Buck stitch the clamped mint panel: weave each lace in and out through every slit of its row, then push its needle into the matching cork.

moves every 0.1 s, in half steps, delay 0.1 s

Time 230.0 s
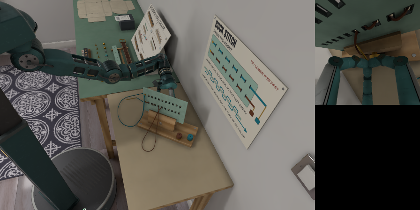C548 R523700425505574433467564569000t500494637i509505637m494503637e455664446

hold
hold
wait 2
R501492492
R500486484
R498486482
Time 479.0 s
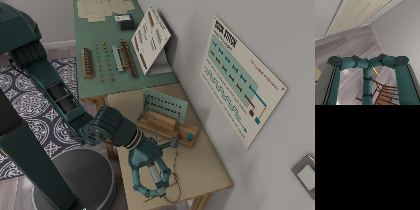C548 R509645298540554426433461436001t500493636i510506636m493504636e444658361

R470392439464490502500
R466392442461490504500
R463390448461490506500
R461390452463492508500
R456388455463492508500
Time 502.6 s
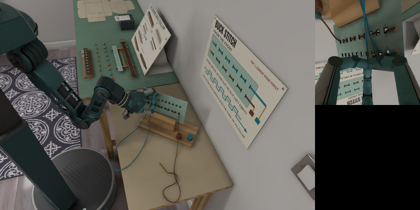C548 R508672413575537555472444578000t500493636i507504637m493504637e426696404

R504506498
R504508500
R504508500
hold
hold
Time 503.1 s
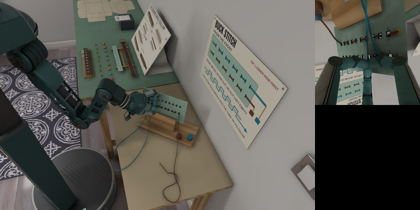C548 R509674413575537555471444578000t500493636i507504637m493504637e425697405

hold
hold
R500502502t500505497i493496495m507496494
R499504506m508496494
R501504508i493496494
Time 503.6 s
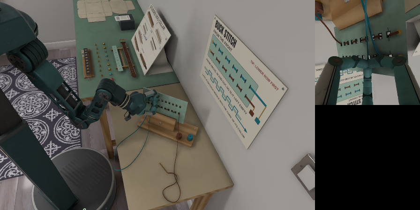C548 R509674413575537555471444578000t500494636i507504637m493504637e425697405

R501504508
R499504506
R499504506
hold
hold
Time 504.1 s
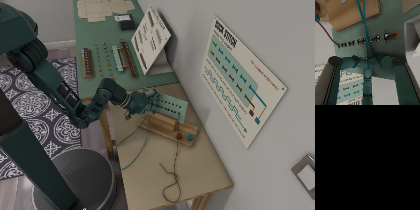C548 R509675415575537555472444578000t500494636i507504637m493504637e424698406

hold
Rt500504497i494496495m506496495
Rt500498499i499499497m501500497
Rt500492500i505503499m495503499
Rt500491501i507504500m493504500
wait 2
Rt500499500i503502501
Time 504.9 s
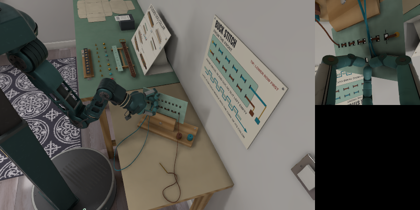C548 R509675415575537555472444578012t500485637i512507636m487507636e424698406

hold
hold
Ri502501501
R498502498
R495504489i502501502
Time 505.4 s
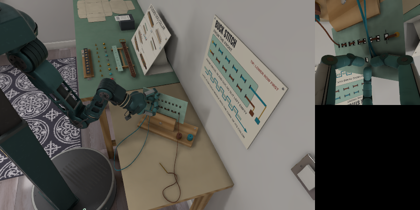C548 R509675415575537555471444578015t500484636i514508636m486508637e424698406

R490504481i501501501
R486500476i499500500
R482496476
R477488471
R487474474500508498500
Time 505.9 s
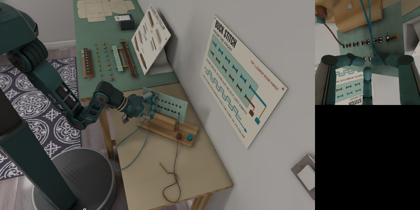C548 R506675410575537555471444578016t500484636i515509637m486508637e422698404

R512456481501518492500
R533438489503530488500
R545418491510540483500
R547408491518548480500
R547408489527552477500
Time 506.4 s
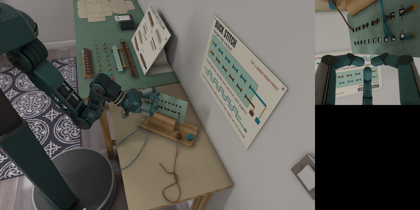C548 R510662405587529539483443580016t500484636i514508637m486508637e430695404

R543416491531552477500
R541428492535550478500
R537442496539548478500
R534454498541548478500
R530464499539548478500
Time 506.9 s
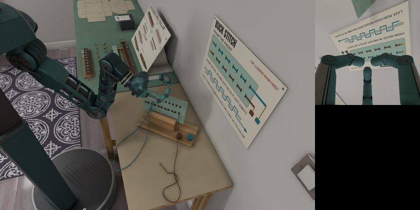C548 R522640401600504499504422563016t500484636i514508637m486508637e443686413

R528476503539548478500
R527488509539550478500
R525500515539550478500
R522512524537550476500
R517522532535550476500
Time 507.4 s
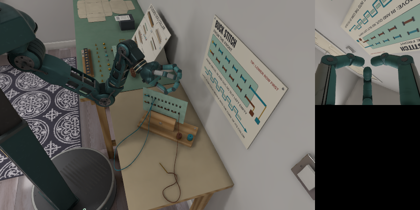C548 R530635401589493454507404528016t500484636i514508637m486508637e449680427

R514536540531552473500
R509550547529552471500
R500568556527552471500
R491582561527552471500
R479594564523552468500
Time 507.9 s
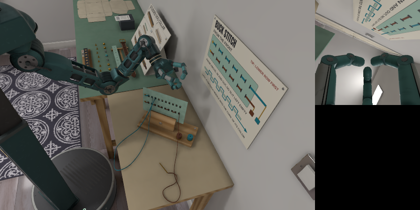C548 R532646412555493417489401501016t500484636i514508637m486508637e451674440

R467606561521552468500
R456610554519550470500
R447606543517548472500
R442594532514544477500
R445576524512540481500
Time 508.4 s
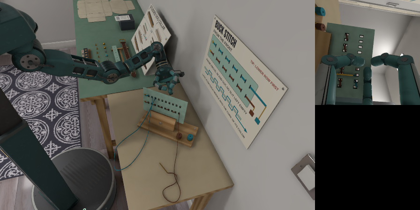C548 R521673426510500400460408496016t500484636i514508637m486508637e452666450

R454554515510532485500
R467538509507522489500
R479522506505514494500
hold
hold
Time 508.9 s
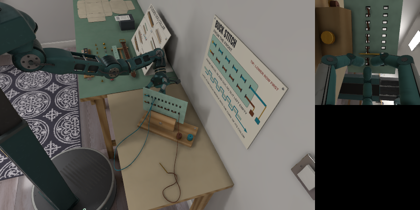C548 R510687430485507401449414502016t500484636i514508637m486508637e454662453

hold
R499492486498504500500
R501484472494508501500
R502478462492510503500
R502474460492510503500
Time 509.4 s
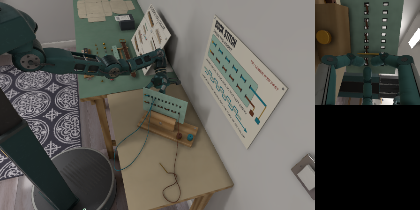C548 R509685428481505402449414505016t500484637i514508637m486508637e455661452

R500480464494510501500
R497488470496510502500
R495494475498508500500
R494498481500508500500
R495502489
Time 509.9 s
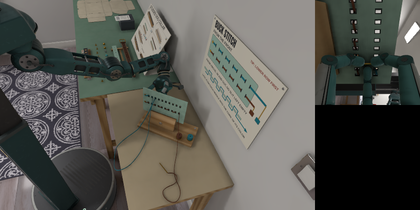C548 R509681419472500404451414514016t500484636i514508637m486508637e457661448

R499500494
hold
Rm498501502
R500500496t500503500i497498500m501500502
Rt500505500i495497500m503498502
Rt500505500m503498501
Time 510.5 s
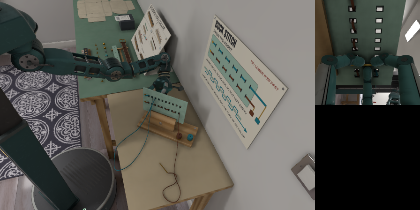C548 R508681418470500405452414515014t500485636i514508637m487507635e458661447

Rt500505500i495497499m503498501
Rt500505500i495497500m503498501
Rt500505500i499500500m499501501
Rt500505499
Rt500506499
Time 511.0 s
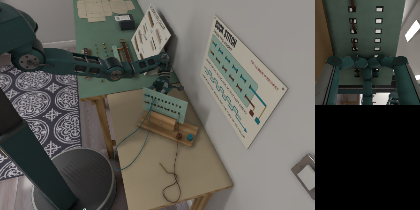C548 R509681418470500404452414515002t500492637i508505638m491505636e458660447

hold
Rt500505499
Rt500502498i495497497m503498498
Rt500507494i489494491m510494493
Rt500511490i484491486m515491488
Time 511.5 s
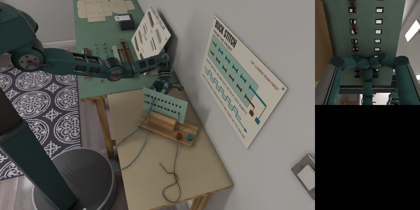C548 R509681418470500404452414515002t500495637i509505637m489506636e458660447

Rt500512490i483490485m516491487
R500500498
R503498508500496500500t500512490
R508496521500492500500
R511500529506492497500
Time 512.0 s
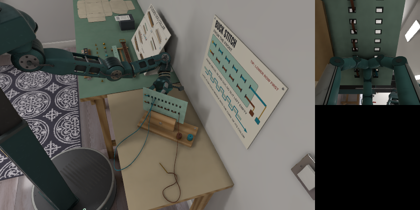C548 R509681418471500404452413514000t500495636i507504636m490506636e458660447

R509508531515494496500
R507518533525496493500
R508528537535498490500
R510536543546500487500
R511542549554502484500
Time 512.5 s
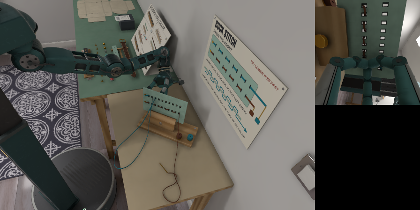C548 R511685427476518405447415497000t500495636i507504636m490506636e457658450

R514546554558502484500
R516548556558500484500
R516550556560500484500
R516550554560500484500
R516548554560502484500
